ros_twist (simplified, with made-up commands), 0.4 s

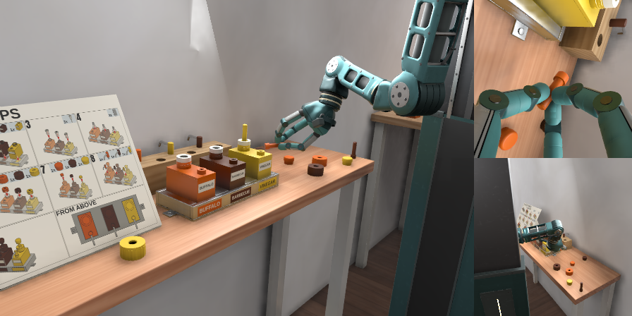R 187 -349 91, 61 -47 -63, 10 -75 66, 6, tips 0 -13 152, 7 4 149, -11 7 152. Base. Camera 854 586 397, -47 -83 -30, -87 48 4

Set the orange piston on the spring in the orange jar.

twist: {linear: {x: 0.037, y: 0.028, z: 0.035}, angular: {x: -0.28, y: 0.39, z: 0.53}}
gripper: {position: 0.000}
thumb: {thumb_x: 0.000, thumb_y: 0.000, thumb_z: 0.000}
index: {index_x: 0.000, index_y: 0.000, index_z: 0.000}
middle: {middle_x: 0.000, middle_y: 0.000, middle_z: 0.000}
cmd_vel: {linear: {x: 0.000, y: 0.000}, angular: {z: 0.000}}
